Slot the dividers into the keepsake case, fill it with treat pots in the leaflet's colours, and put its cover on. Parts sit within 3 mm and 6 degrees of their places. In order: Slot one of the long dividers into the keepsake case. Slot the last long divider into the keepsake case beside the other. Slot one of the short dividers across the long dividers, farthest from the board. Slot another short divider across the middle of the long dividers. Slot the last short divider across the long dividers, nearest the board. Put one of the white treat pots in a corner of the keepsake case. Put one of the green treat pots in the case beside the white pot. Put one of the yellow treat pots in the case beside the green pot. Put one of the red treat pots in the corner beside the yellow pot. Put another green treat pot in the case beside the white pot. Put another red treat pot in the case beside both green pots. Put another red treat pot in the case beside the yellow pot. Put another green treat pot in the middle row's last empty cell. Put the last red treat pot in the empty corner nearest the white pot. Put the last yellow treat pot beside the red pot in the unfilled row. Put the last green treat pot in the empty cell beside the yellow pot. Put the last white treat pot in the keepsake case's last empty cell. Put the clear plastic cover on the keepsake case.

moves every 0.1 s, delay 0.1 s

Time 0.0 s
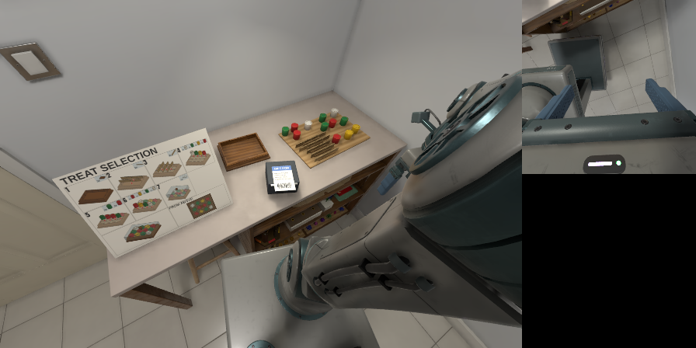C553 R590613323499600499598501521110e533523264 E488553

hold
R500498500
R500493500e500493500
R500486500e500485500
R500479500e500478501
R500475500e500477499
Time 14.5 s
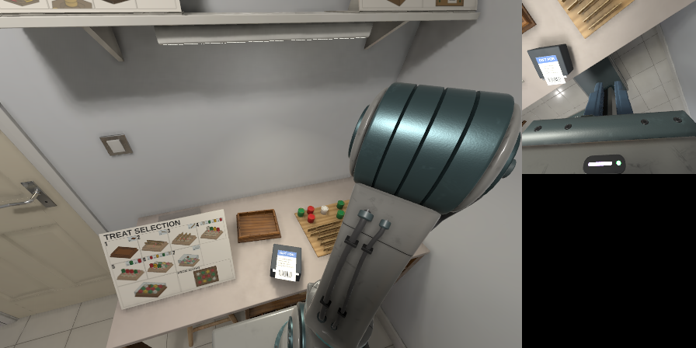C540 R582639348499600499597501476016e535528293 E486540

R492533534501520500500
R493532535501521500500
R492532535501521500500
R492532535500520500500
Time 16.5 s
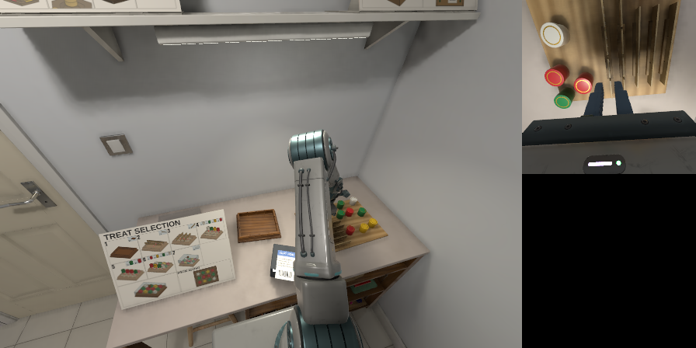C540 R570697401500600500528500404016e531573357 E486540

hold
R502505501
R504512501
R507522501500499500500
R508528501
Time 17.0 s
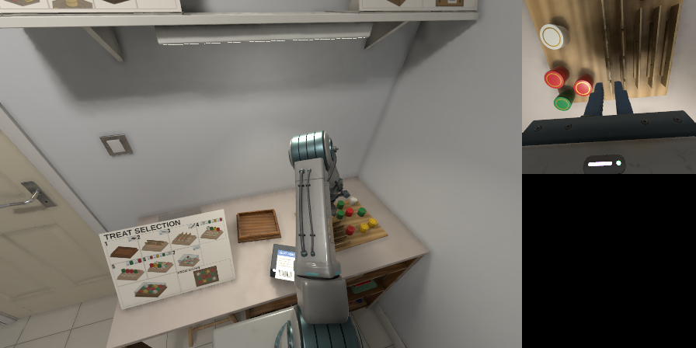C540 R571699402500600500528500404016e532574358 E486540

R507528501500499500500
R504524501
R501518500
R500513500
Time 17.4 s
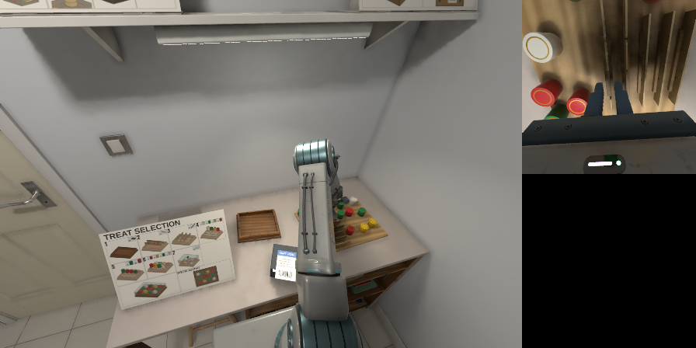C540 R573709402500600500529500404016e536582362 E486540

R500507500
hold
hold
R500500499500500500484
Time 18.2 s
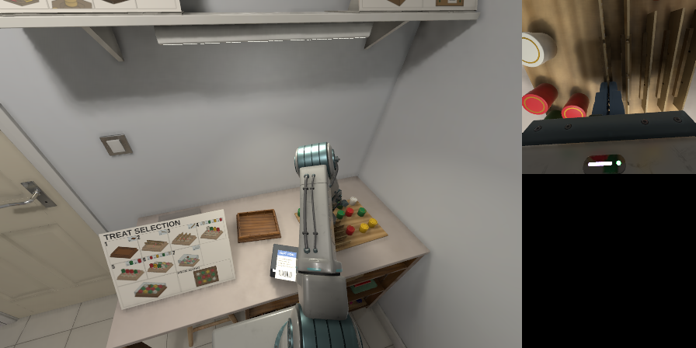C540 R573713402500600500529500404002e537585363 E486540

R500493500
R500485500
R499475501
R497470501e488481492
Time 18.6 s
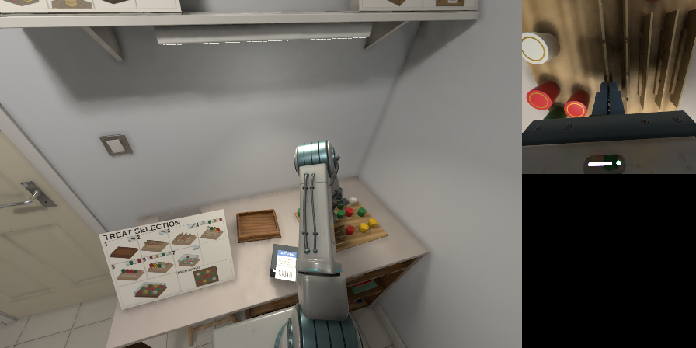C540 R573709402500600500529500404002e536583362 E486540

R486472502
R472479503500501500500
R458487506500502499500
R450493506500503499500
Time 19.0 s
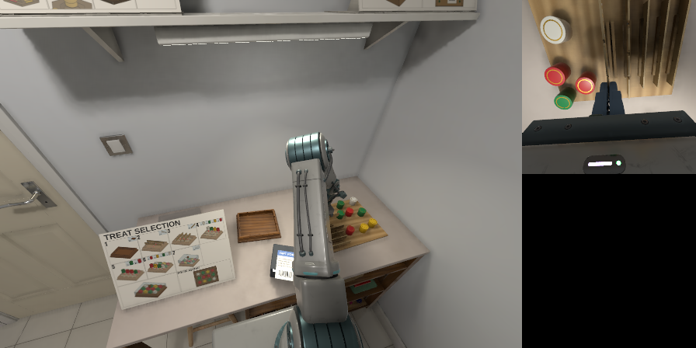C540 R566699403500600500528500404002e530575359 E486540

R445497507500504499500
R444498507500504499500
R444498507500503499500
R444498507500503499500
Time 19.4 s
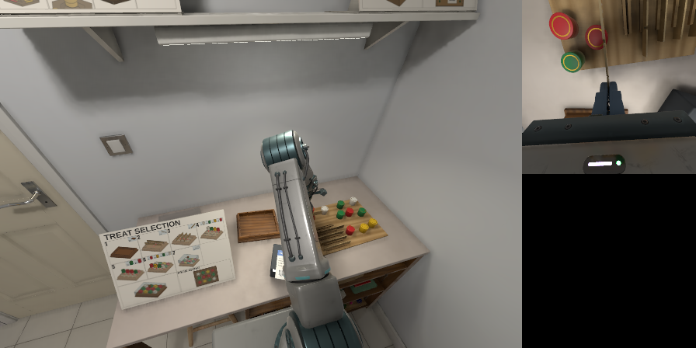C540 R544698406502600500524500403001e514573356 E486540

R444498507501504499500
R444499507501504499500
R444499507500503500500
R445498508500503500500
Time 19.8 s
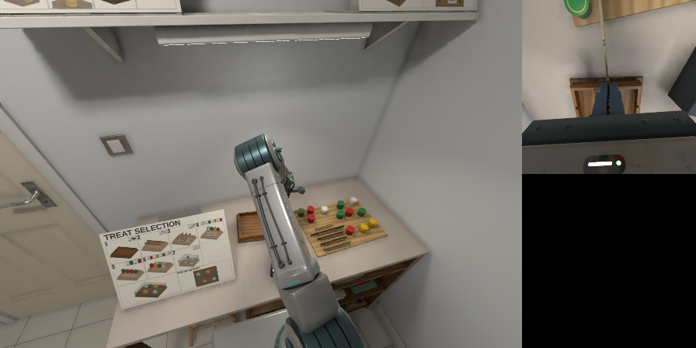C540 R521697408503600500519500402001e499574353 E486540

R445498508501503499500
R446499507501503499500
R452502505500503499500
R461504505
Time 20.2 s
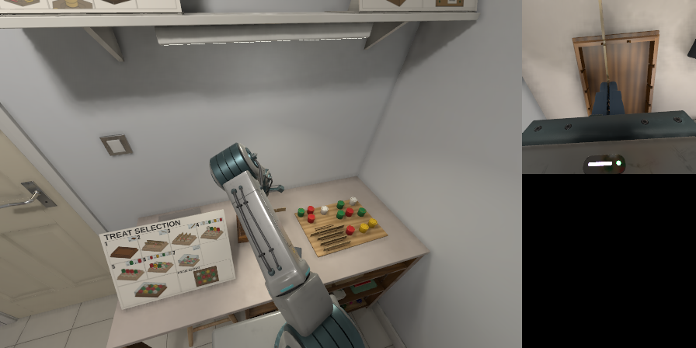C540 R500696411505600501515500401001e485578348 E486540

R474507503500501500500
R485508502
R495506501
hold
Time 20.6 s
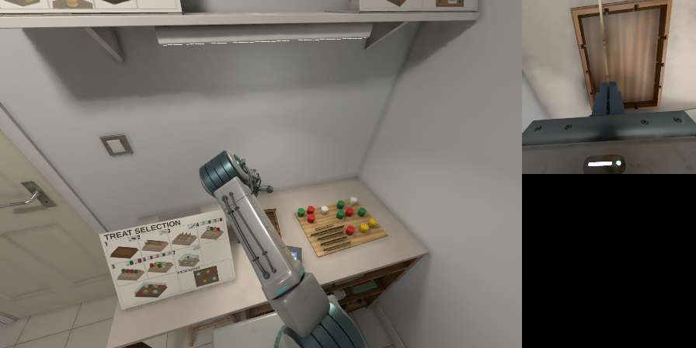C540 R490699412505600500513500401001e479582346 E486540

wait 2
R500500500
hold
R500503498
R500507496
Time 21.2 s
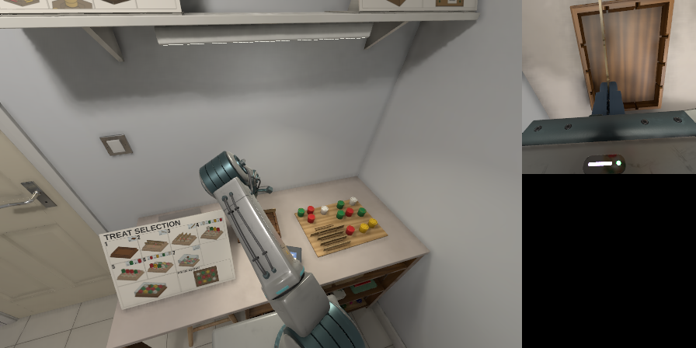C540 R490700412505600500513500401001e478583347 E486540

R500509495499499500500
R500508495
R500506497
R500506499
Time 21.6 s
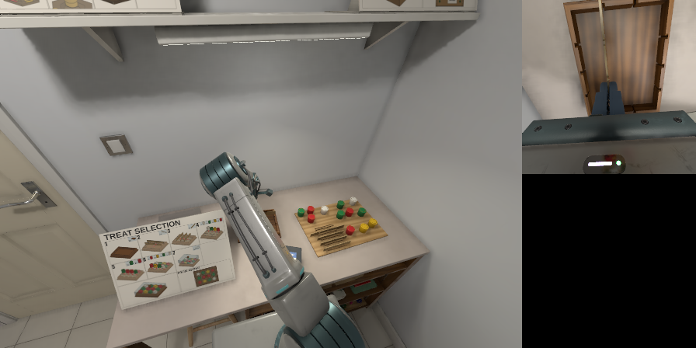C540 R490703410505600500514499401001e478584347 E486540

R500507500
R500507500
R499506500
R499504500
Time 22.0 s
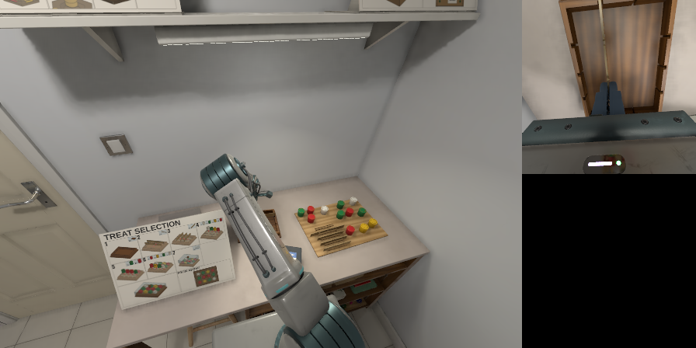C540 R490705410505600500514499401001e478586348 E486540

R499503500
R499502500
R500502500500500501500
R500503500500500502500
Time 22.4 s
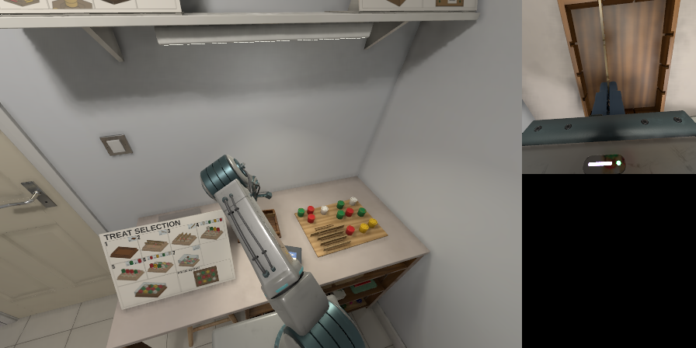C540 R489707410504600500514499401001e478587348 E486540

R501504500500500502500e502502502
R500505499500500502500
R500507499500500502500
R501508500499500502500
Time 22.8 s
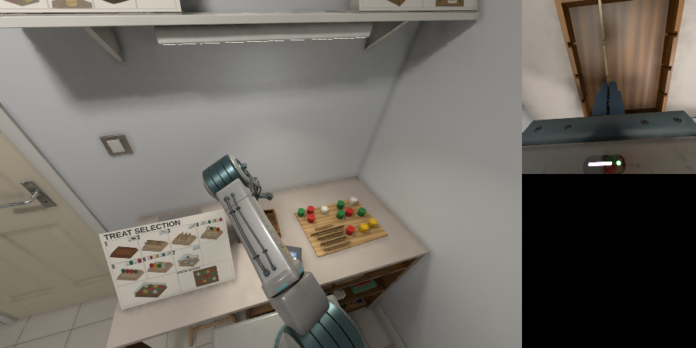C540 R489708410502600500514499401002e479587349 E486540

R501509500
R501508500
R500506500
R500504500
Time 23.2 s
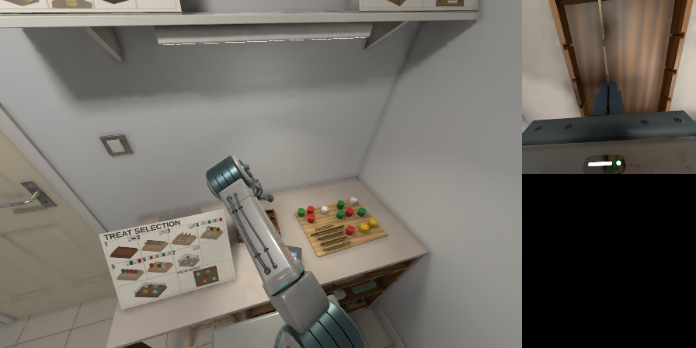C540 R490712410501600499514499401002e480589351 E486540

hold
R500502500
hold
hold
R500502500500500500514
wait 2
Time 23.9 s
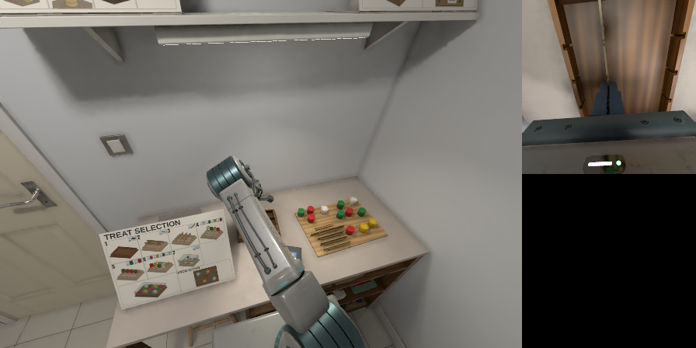C540 R489712410500600499514499401007e480590351 E486540

hold
R500495500
R500488500
R505480499
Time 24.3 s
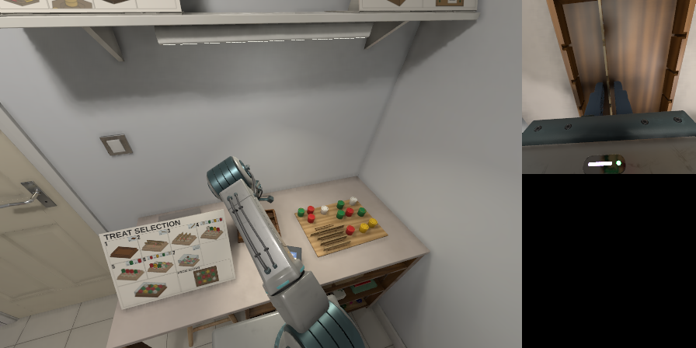C540 R490711410500600499514499401016e480588351 E486540

R513476497
R527478495500499500500
R542485493500498500500
R554492491500497500500
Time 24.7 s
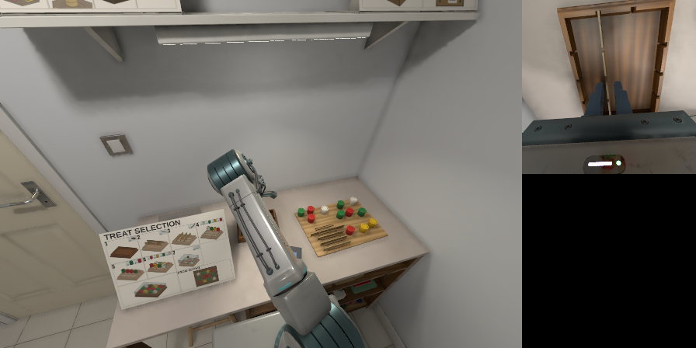C540 R497703409500600499515499401016e486580350 E486540

R559496489500497500500
R560497489500497500500
R559498489500497500500
R559499489500496500500
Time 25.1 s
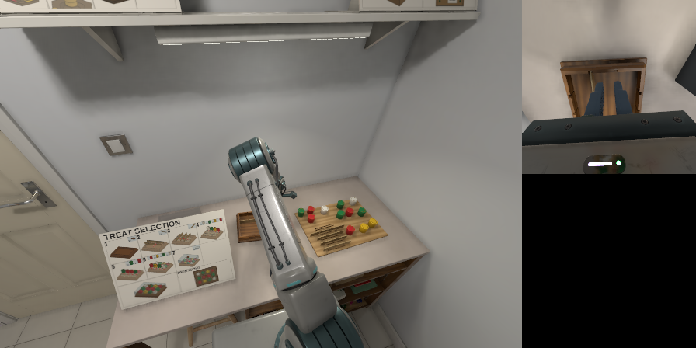C540 R517701406500600500519500402016e497575353 E486540

R559499489500496500500e535495507
R559499489500497500500e535496506
R558498489499497499500e538497505
R559498490500497499500e541497504
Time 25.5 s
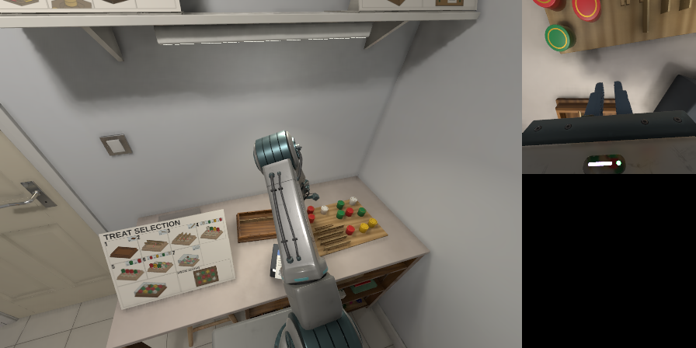C540 R541701401500600500524500403016e512573355 E486540

R559499490500497500500e541499503
R555500490500497500500e538502503
R549502491500497500500e534503502
R537505493
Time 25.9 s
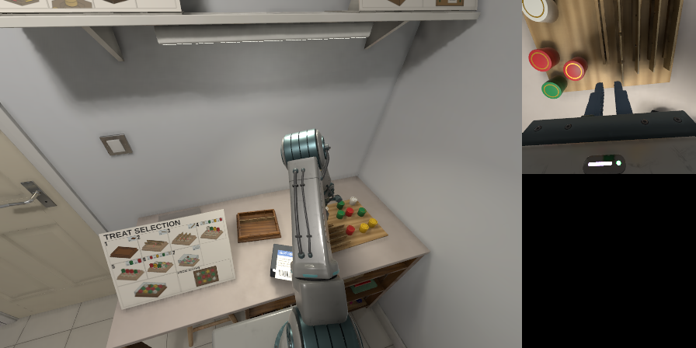C540 R564700397500600500528500404016e528572357 E486540

R523507495
R511507498
R504504499
hold
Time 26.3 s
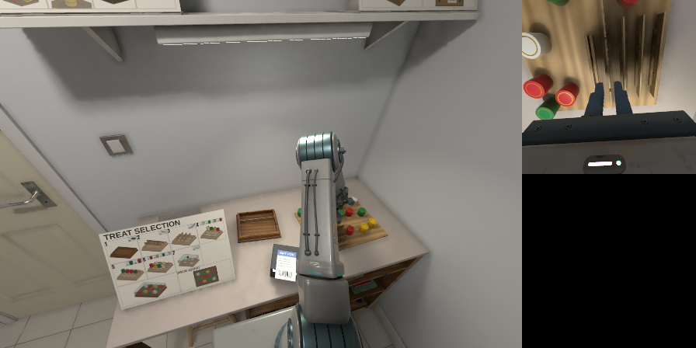C540 R575703395500600500529500404016e536574358 E486540

hold
R500505500
R500512500
R500519500499500501500
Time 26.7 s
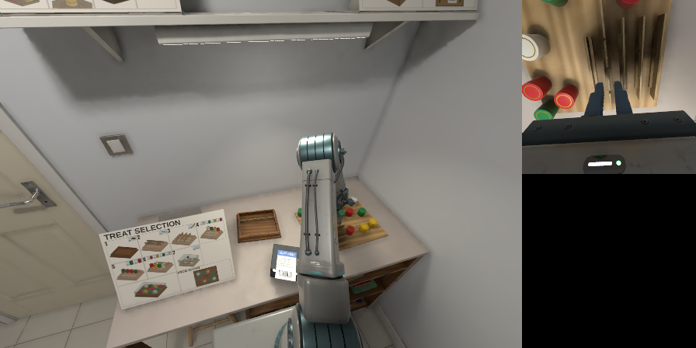C540 R575704395500600500529500404016e537575358 E486540

R501521500
R501518500
R500513500
R499507500
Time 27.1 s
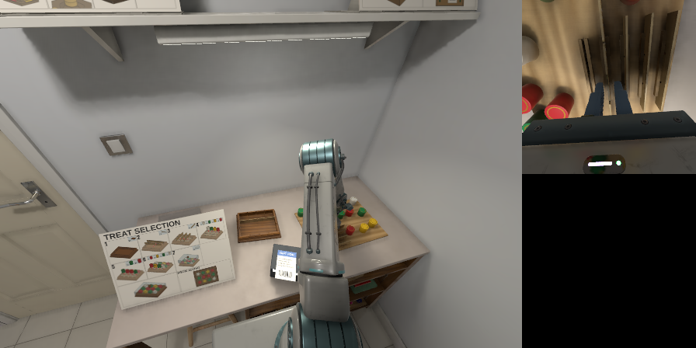C540 R575712395499600499529500404016e539581361 E486540

hold
hold
hold
R500500500500500500485
hold
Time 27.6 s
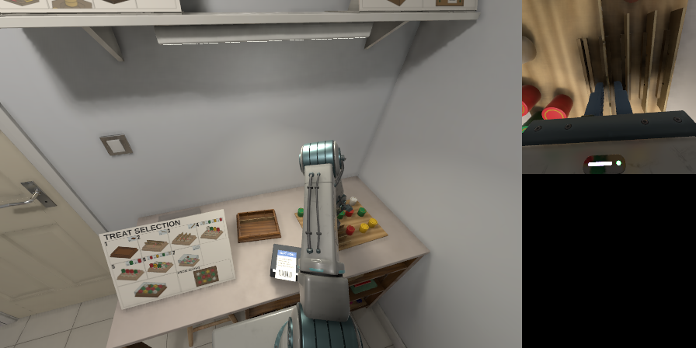C540 R575713395499600500529500404004e540582361 E486540

hold
hold
R500496500
R500489500
R500480500
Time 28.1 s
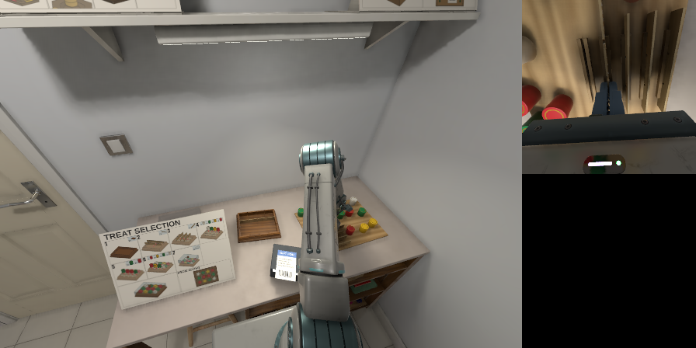C540 R575713395499600499529500404002e540582361 E486540

R499472500
R491471500
R479476501
R464484502500502499500
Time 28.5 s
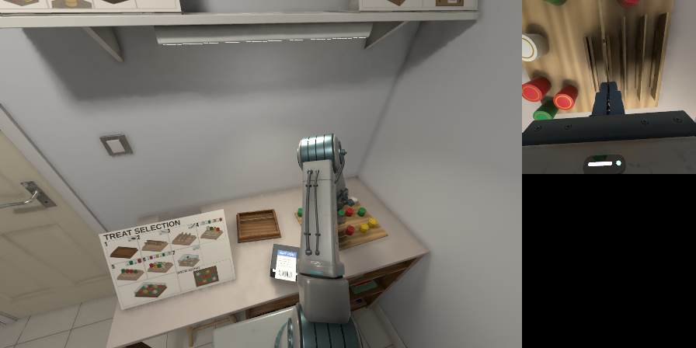C540 R573702395499600500529500404001e534573357 E486540

R453491503
R446497503500503499500
R444499503500503499500
R444500504500504499500
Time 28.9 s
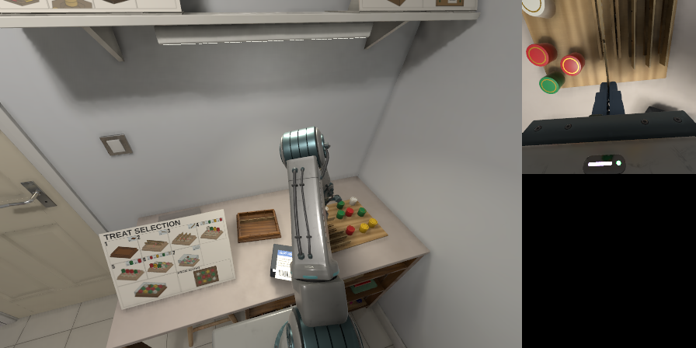C540 R557699396500600500527500404001e524570355 E486540

R443500503500503499500
R443501502501503499500
R444500503501503499500
R444500503500503500500
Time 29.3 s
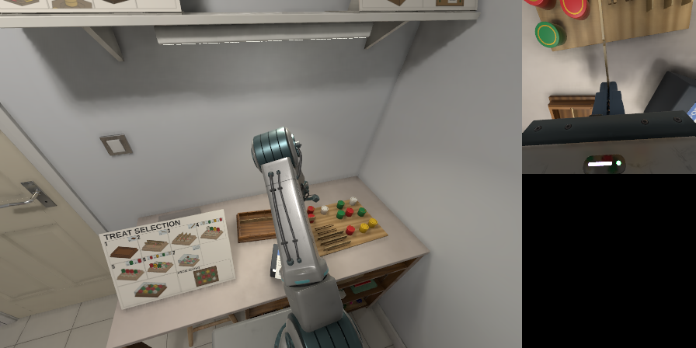C540 R534699397502600500522500403001e507569352 E486540

R444500504500503500500
R444500503500503500500
R444500503501503499500
R449502503501503499500
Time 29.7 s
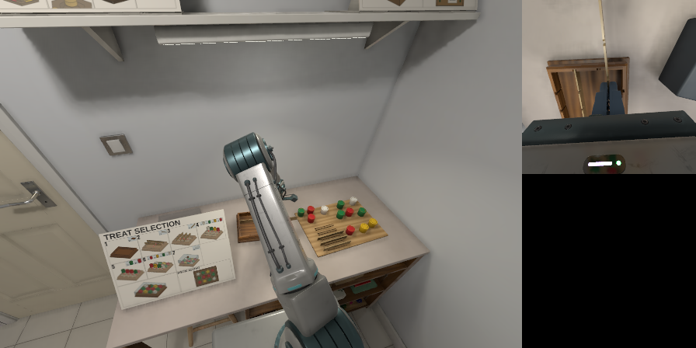C540 R509699398503600500517499402001e488572346 E486540

R455505503
R467507502500501500500
R480509501
R491507501
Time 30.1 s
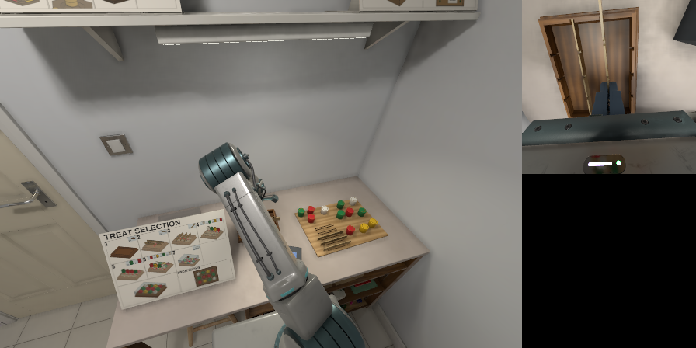C540 R494700399504600500515500401001e480575343 E486540

R497504500
hold
hold
hold
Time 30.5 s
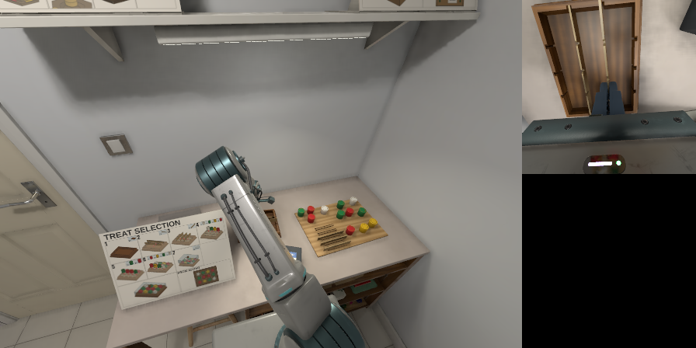C540 R491702399504600500515500401001e478577343 E486540

R500503501
R500507501499501500500e497507502
R500509500e497508503
R500508500500500500500e498506503
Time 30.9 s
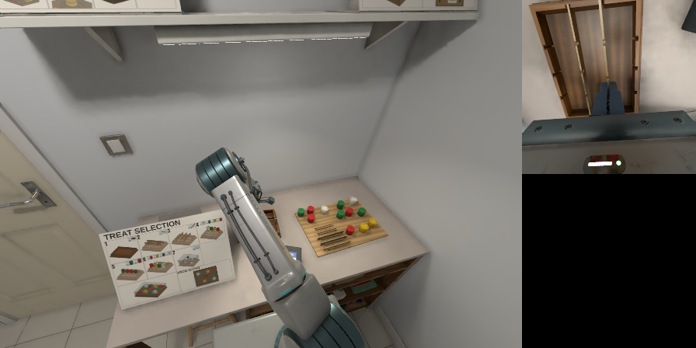C540 R491704399504600499514499401001e477579344 E486540

R500506499e500503502
R500504500e500503501
R499503500e500502501
R499501500500500501500e500501501
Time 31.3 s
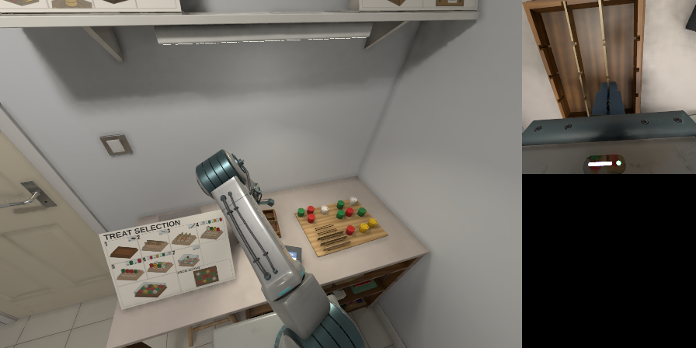C540 R491706400504600500514499401001e477580344 E486540

R499502499e502500502
R500503499500500502500e504500503
R500504500499500502500e506500504
R500505500499500502500e506502505
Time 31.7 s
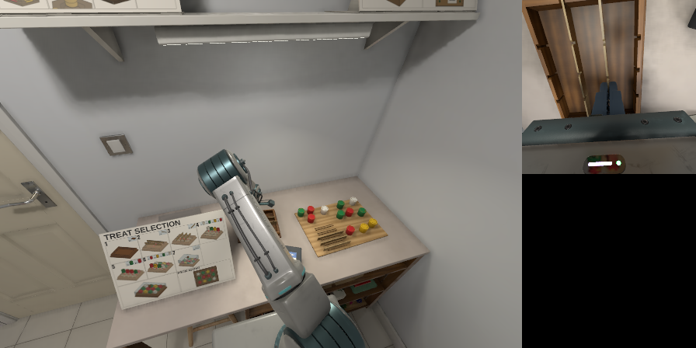C540 R491708399502600500514500401001e478580345 E486540

R501507500500500502500e505503505
R501508500500500502500e504504505
R501509500e503505505
R500508500
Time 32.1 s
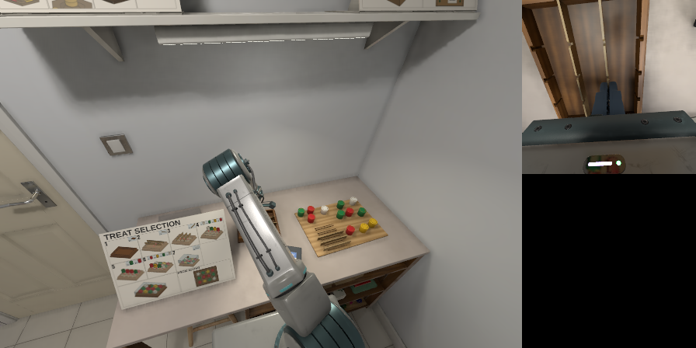C540 R491710399499600499514499401001e480581347 E486540

R500506500
R500504500
hold
hold
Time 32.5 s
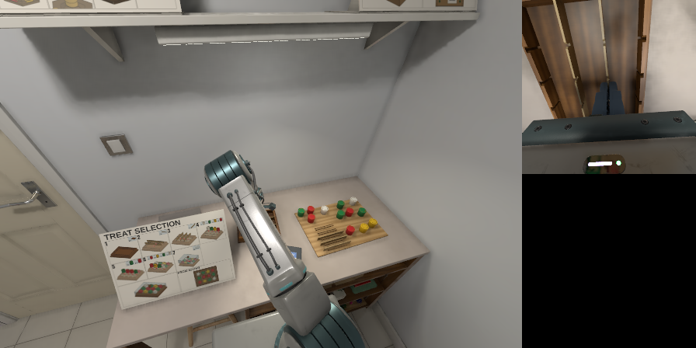C540 R491712400499600499514499401001e481583349 E486540

R500502500500500500514
hold
hold
hold
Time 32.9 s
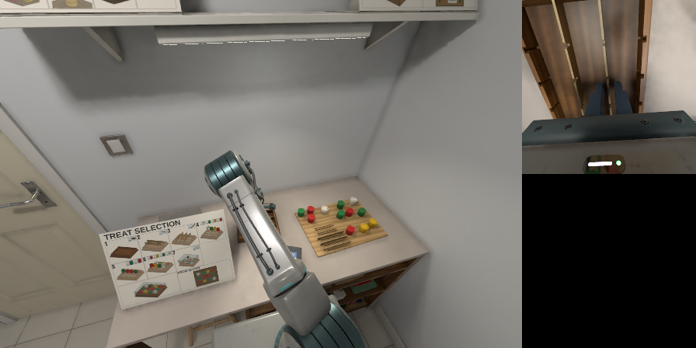C540 R491713399499600499514499401015e481584348 E486540

R500495500
R500489500
R504481500
R511477499
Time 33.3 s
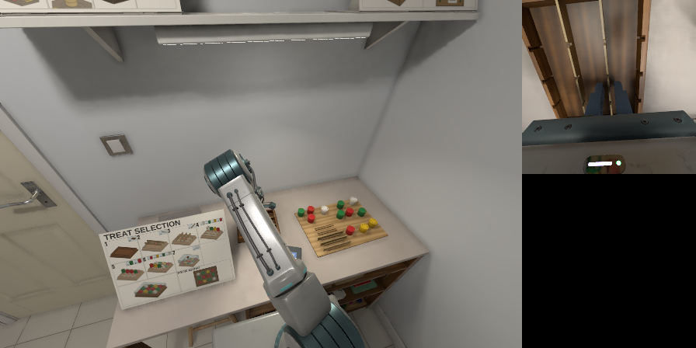C540 R491709399499600499514499401015e481581347 E486540

R524478497
R538484496500499500500
R550491495500497500500
R555496494500497500500
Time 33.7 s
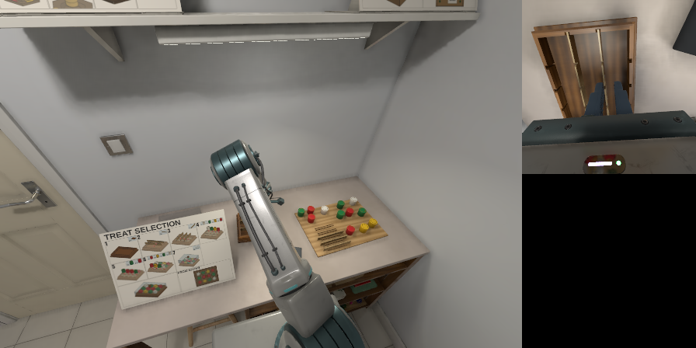C540 R505702398499600500516500401015e489573348 E486540

R557498493499497499500
R557498494500497499500
R557499494500497500500
R556499494500497500500
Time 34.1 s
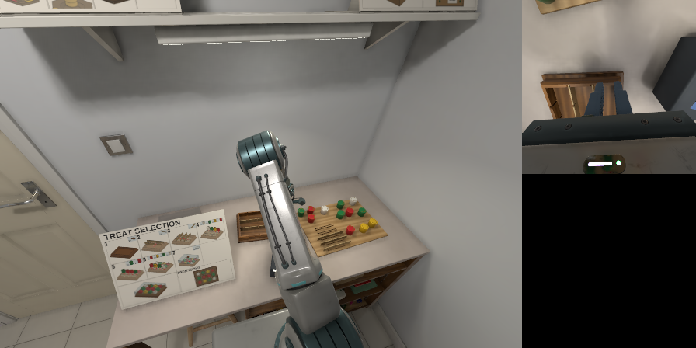C540 R525701396500600500520500402015e500571351 E486540

R557498494500497500500
R556498494500497499500
R557499494500497499500
R556499494500497500500e534503505
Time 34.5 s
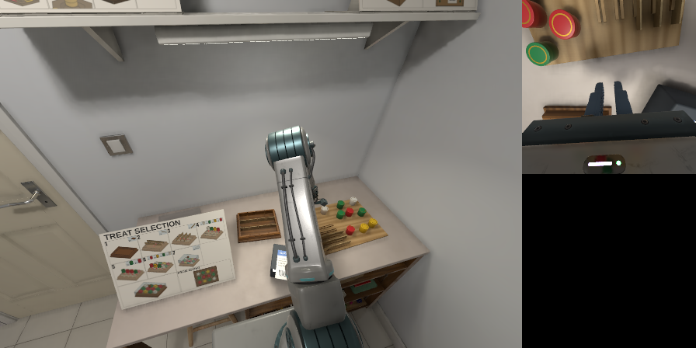C540 R550701393500600500525500403015e520569355 E486540

R556499494500497500500e535504504
R555499494500497500500
R552500494
R545502495500498500500
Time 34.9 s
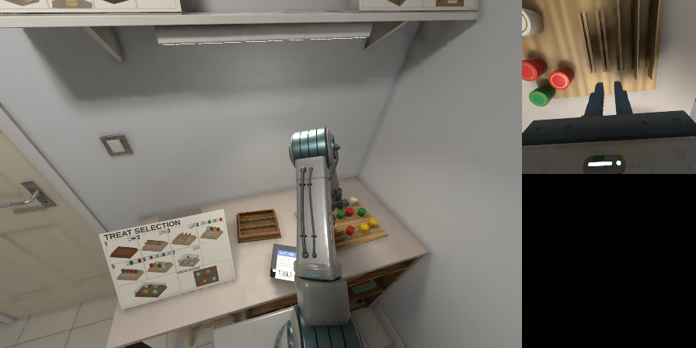C540 R570700391500600500528500404015e531570355 E486540

R533505496
R521507498
R511507499
hold
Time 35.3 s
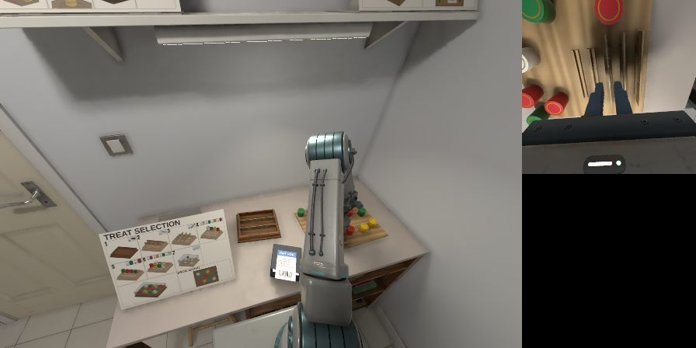C540 R582703390500600500530500404015e542574356 E486540

hold
hold
R500506500
R500512500
R501519499
